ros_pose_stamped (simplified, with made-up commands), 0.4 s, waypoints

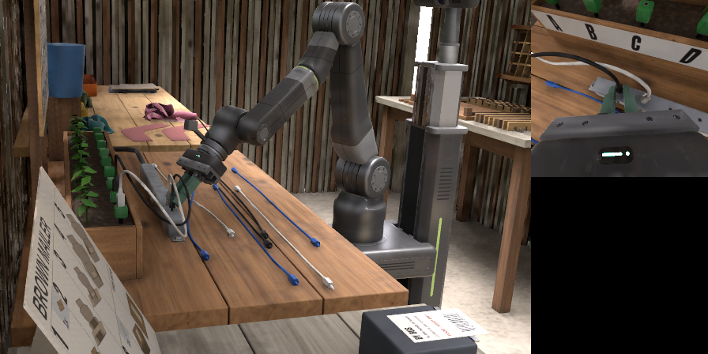R 615 202 868, 64 30 -70, 42 -91 0, 13. Base. Camera 843 1543 1275, -30 -92 -25, -95 30 5
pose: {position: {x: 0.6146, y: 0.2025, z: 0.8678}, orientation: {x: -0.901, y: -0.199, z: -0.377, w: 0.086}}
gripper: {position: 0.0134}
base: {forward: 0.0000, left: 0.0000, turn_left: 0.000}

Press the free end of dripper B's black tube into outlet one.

pose: {position: {x: 0.6145, y: 0.2027, z: 0.8525}, orientation: {x: -0.901, y: -0.198, z: -0.376, w: 0.086}}
gripper: {position: 0.0000}
base: {forward: -0.0001, left: 0.0000, turn_left: 0.000}
